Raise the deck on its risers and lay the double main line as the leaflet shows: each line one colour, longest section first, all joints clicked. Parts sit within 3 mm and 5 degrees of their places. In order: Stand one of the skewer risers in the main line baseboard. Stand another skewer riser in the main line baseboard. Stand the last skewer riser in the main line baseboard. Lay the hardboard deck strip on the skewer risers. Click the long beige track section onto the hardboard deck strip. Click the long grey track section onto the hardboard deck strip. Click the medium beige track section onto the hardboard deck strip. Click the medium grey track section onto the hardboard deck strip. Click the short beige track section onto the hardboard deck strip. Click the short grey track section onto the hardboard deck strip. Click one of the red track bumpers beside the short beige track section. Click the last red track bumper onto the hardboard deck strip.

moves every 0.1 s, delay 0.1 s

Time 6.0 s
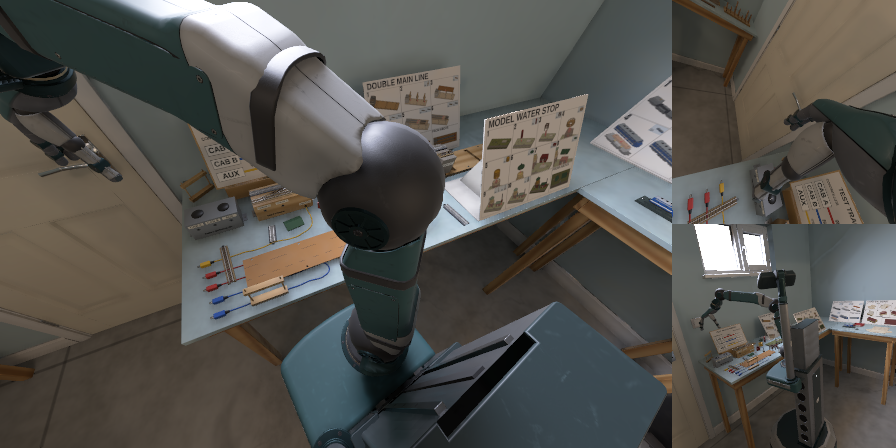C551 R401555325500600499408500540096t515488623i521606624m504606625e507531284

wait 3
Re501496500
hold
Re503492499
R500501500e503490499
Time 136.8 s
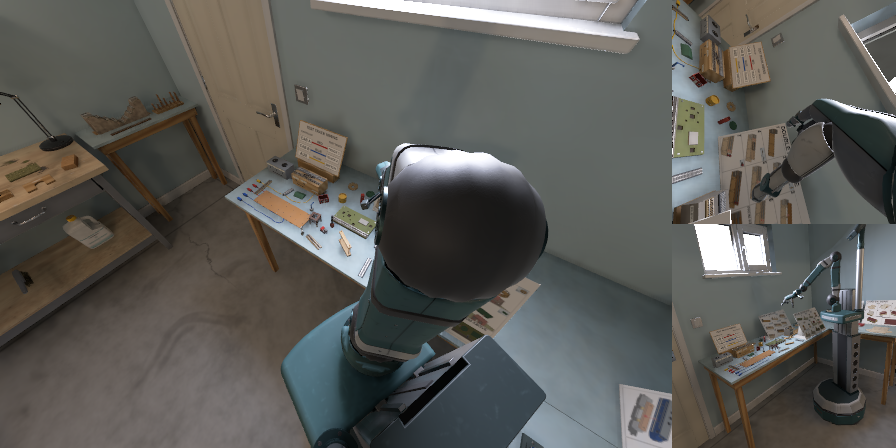C551 R542623386534589531483473595071t515488623i515606624m506543574e518530273

B500500419
B500500417
B500500415
B500500414
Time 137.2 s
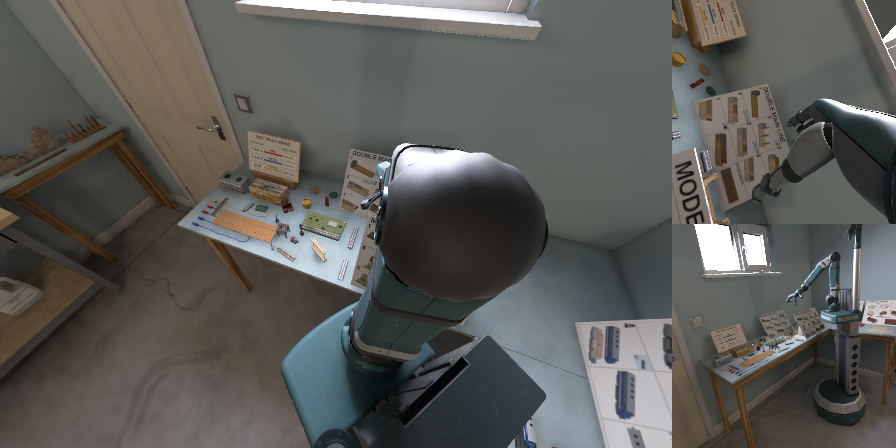C551 R542623386534589531483473595071t515488623i515606624m506543574e518530273

B500500413
R501500500 B500500412
B500500412
B500500412
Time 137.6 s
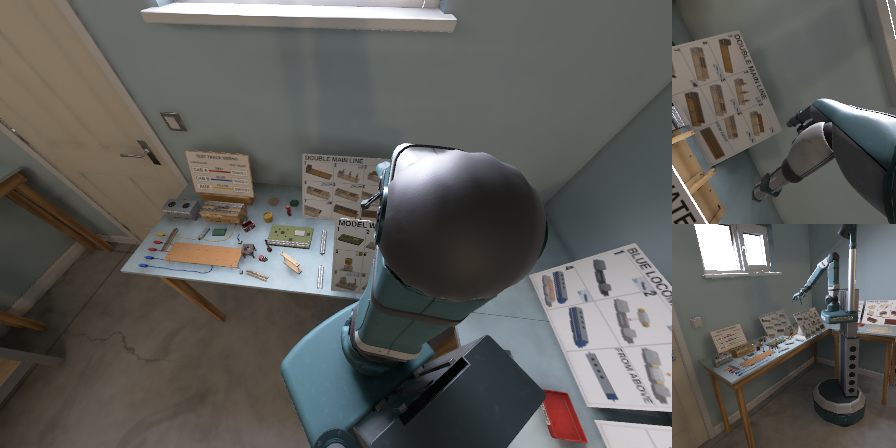C551 R542623386534589531483473595071t515488623i515606624m506543574e518530273

B500500412
B500500414
B500500415
B500500417
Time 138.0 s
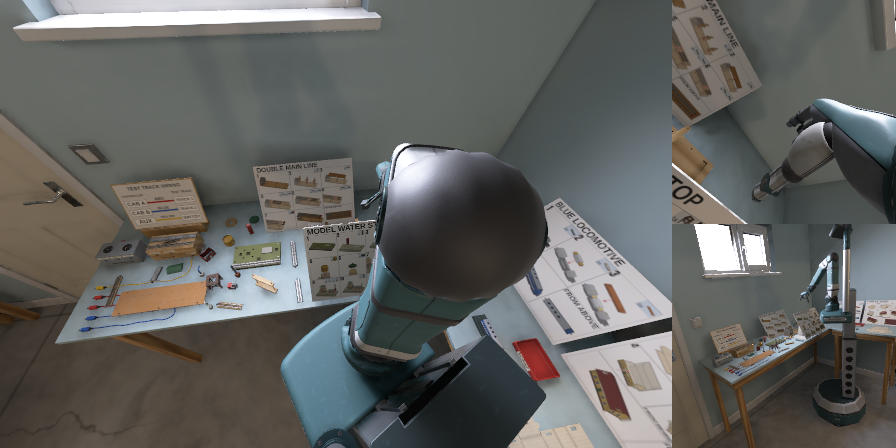C551 R542623386534589531483473595071t515488623i515606624m506543574e518530274

B500500419
B500500422
B500500425
B500500428
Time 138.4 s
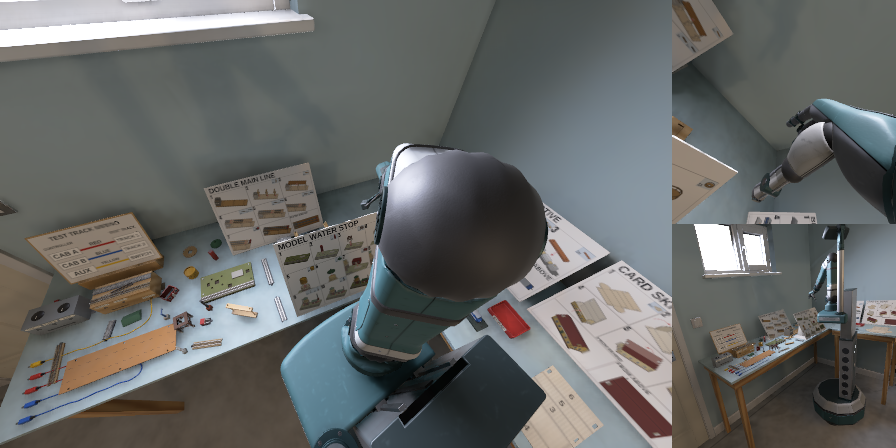C551 R542623386534589531483473595071t515488623i515606624m506543574e518530274

R500500500 B500500432
B500500436
B500500440
B500500444
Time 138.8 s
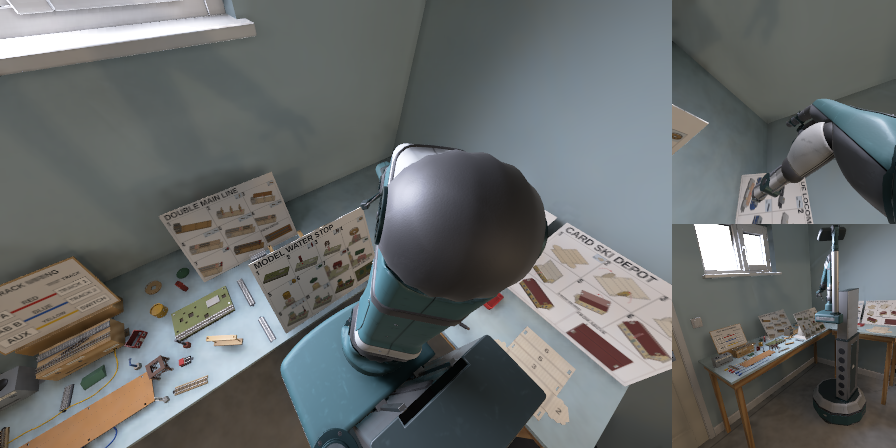C551 R542623386534589531483473595071t515488623i515606624m506543574e518530274

B500500449
B500500454
B500500459
R500500500 B500500464
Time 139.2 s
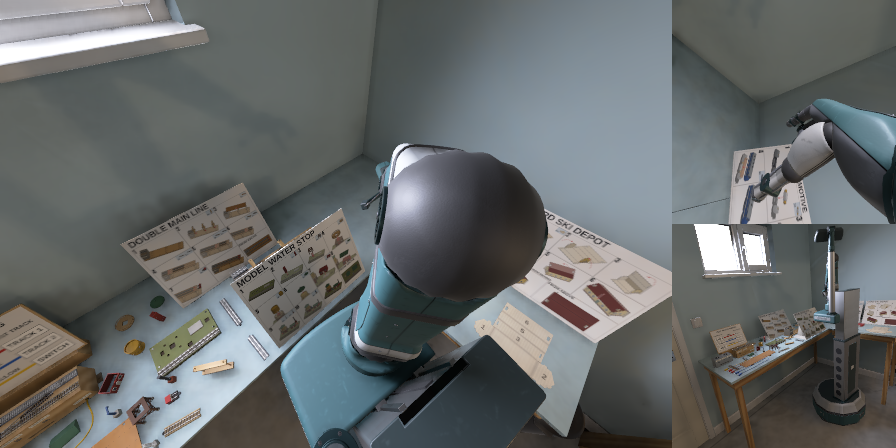C551 R542623386534589531483473595071t515488623i515606624m506543574e518530274

B500500470
B500500476
B500500481
R499500500 B500500487
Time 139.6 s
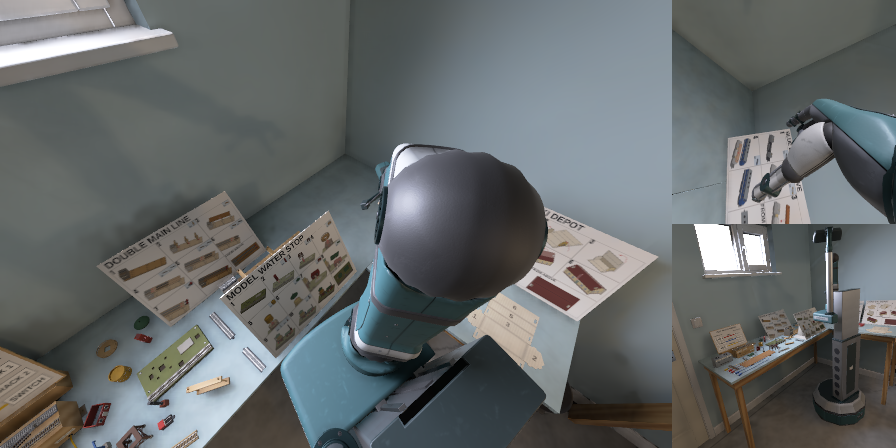C551 R541623387534589531483473595071t515488623i515606624m506543574e518530274

B500500493
hold
hold
hold
R497491501500499500500
